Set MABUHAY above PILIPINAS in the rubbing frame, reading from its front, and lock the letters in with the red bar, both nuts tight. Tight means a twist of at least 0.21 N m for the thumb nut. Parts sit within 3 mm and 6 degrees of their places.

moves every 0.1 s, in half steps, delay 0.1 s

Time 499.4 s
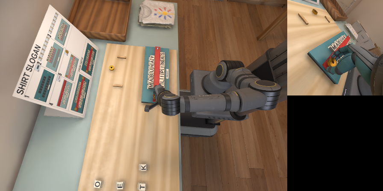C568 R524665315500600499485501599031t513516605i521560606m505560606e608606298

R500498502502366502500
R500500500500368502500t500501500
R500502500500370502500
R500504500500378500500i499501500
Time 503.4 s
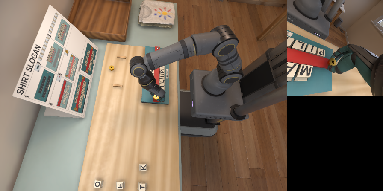C568 R524665315500600500572500431021t512521605i521555605m505555605e577596345

R500498502498624500500t502510498i499495499m500495499
R500498502500622500500
R500498502500622500500
R500498502500622500500m500495498
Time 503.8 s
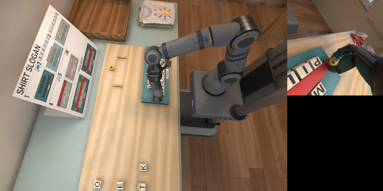C568 R524665315500600500503500400021t512522605i520555606m505555606e593588346

R500500502498624500500
R502500502500622500500
R502500502500618500500
R502500502500606500500
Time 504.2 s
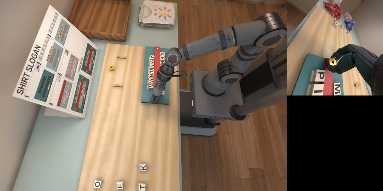C568 R524665315501600500433500426021t512522605i521555606m506556606e610585345

R502500502500594500500
R500498500500582502500
R500498500502574502500
R500498500502572500500
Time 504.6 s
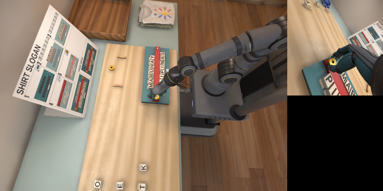C568 R524665315500600499404500472021t513523605i521556606m506556606e618585341

R500500500502574500500
R500500500502586500500e508512441
R500498500502598500500
R500498500502612500500e479518422
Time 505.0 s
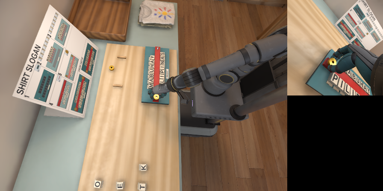C568 R525665315500600499403500523021t513523605i521556606m506556606e620587332

R498496500502620500500
R498498502502624500500
R500500502500624500500
R500500500500622500500
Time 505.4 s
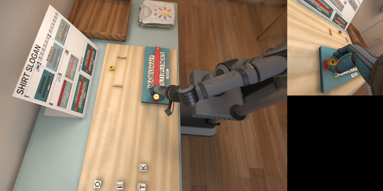C568 R524665315499600500445500584021t513522605i521555606m506555606e614593314

R500500500500622498500
R500500500500622498500
R500500502498622498500
R500500502498622500500t502509498i498494498e402560482
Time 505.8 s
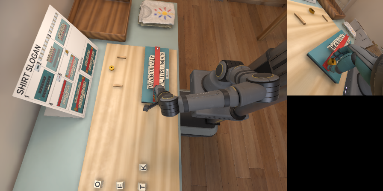C568 R524665315499600500519500598021t513522605i521555606m506556606e599607299

R500500502500620498500
R500500502500604498500
R500500502500580498500
R500498502500548500500
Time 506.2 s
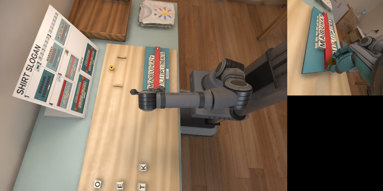C568 R524665315500600500575500566021t514522605i520555605m506555605e585615299

Rt501508498i499495499m500496499
Rt501507498
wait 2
Ri500496499
Rt501506499i500497499m500497499
R500500502498494500500t500502500i500499500m500499500
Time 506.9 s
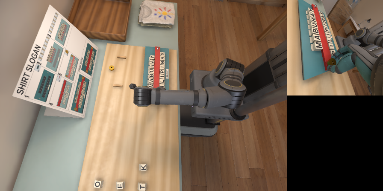C568 R524665315500600500581500558021t514521605i520555606m506555606e583616300

R500500502498486500500t500499500i499501500m500501500
R500498502498466500500t500499500i499501500m500502500e520484498
R500498500500446500500t500498500i500502500m500502500
R500498500500418500500t500498500i500503500m500503500
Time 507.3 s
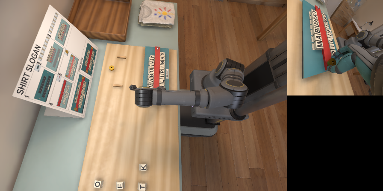C568 R524665315500600499573501568025t514520605i519557606m506557606e586614299

R500500502500396502500t500496500i500504500m500504500
R500498502500380502500t500498500e595442508
R500498502502376500500i500503500m500503500
R500498502502374500500t499500500i500501500
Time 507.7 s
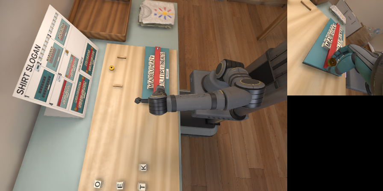C568 R524665315500600499527501596031t514517605i519560606m506560606e597608299

R500500502502376502500e586426573
R500498502500376502500t499501500
R498498502500376502500
R500500502500376500500
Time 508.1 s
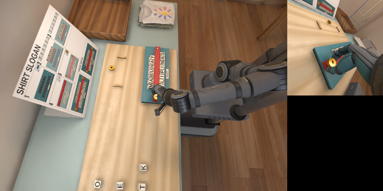C568 R525664315500600500452500588032t513517605i519561606m506562606e613595311

R500504500500378500500e535462615
R502506500500384498500
R500504500500392500500
R498500502500406500500
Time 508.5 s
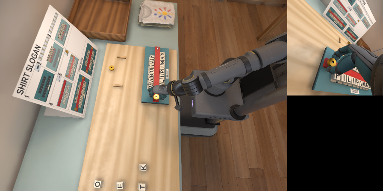C568 R525665315500600500405500530031t513518605i519561606m506562606e619587331

R496498504498416502500
R496498504500424502500
R498498504500428502500
R498498502500424500500
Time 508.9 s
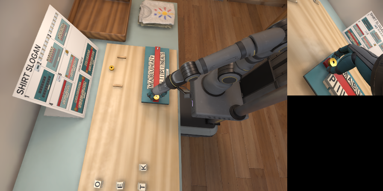C568 R525665315500600500404500470031t513518605i519561606m506562606e618585343

R498498502500414500500
R496498502500398500500
R496498500498386500500
R496500500498378500500
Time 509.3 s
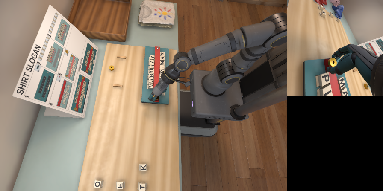C568 R525665315500600500434501425031t513518605i519561606m506562606e608585345

R498500502498376500500
R500500502500374500500
R500500502500374500500
R500500502500376500500
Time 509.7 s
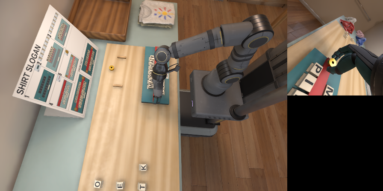C568 R524665315500600500505500400031t513518605i519561606m506562606e590590344

R498500502500378500500
R500500500500376500500
R500500500500376500500
R500500502500376500500
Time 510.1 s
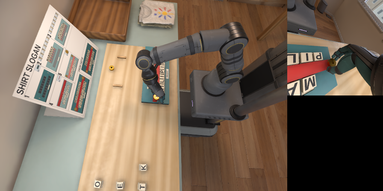C568 R524665315499600500567500426031t513518605i519561606m506562606e579596343

R500500502500380500500
R500500500502396500500
R500500500502418500500
R500498500502452500500
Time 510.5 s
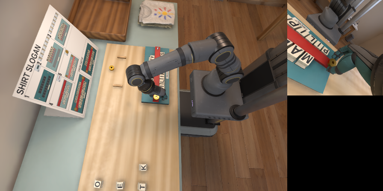C568 R524665315500600499600500497031t513518605i519561606m506562606e570603337

R500498500500478500500
hold
hold
hold
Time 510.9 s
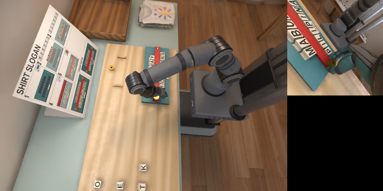C568 R524665315500600500599500512031t513518605i519561606m506562606e570603336

R500500502500502500500t500506500i501494500m500494500
hold
R500500502500504500500t500506500i500493500m500494500
R500500502500506500500t500501499i500493499m500494499
R500498502500510500500i500498499m500494499
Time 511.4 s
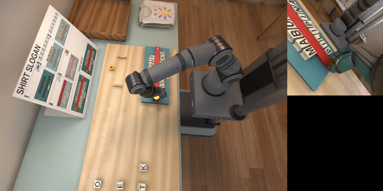C568 R524665315500600500599500511022t513521605i520556606m506556606e570603337

R500498502500514500500t500506499i499497499m500498499
R498498502500532500500t501511498i499496499m500498499
R498500502500556500500t501512498i499495499m499497498
R500500502500586500500t502510498i499494499m499496498
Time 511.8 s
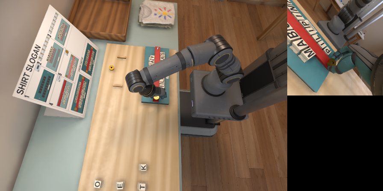C568 R524665315500600500600500501021t512521605i520555606m506555606e570603337

R500500502500608500500
R500498502500622500500
R500498502498626500500
R500498502498628500500
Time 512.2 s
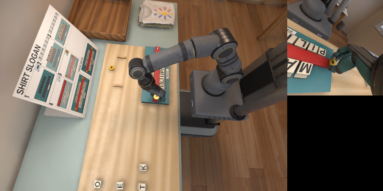C568 R524665315500600501577500436020t511522605i520555606m505555605e578596343

R500498502498628500500
R500500502500628500500
R500500502500628500500
R502500502500628500500
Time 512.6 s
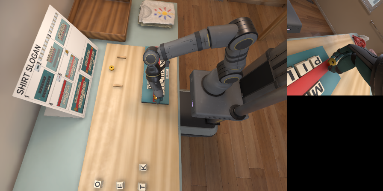C568 R524665315500600500518500402020t512522605i520555606m505555605e589590345

R502500502498628500500
R502500502500624500500
R502500502500620500500
R502500502500606500500t504509498i499494498
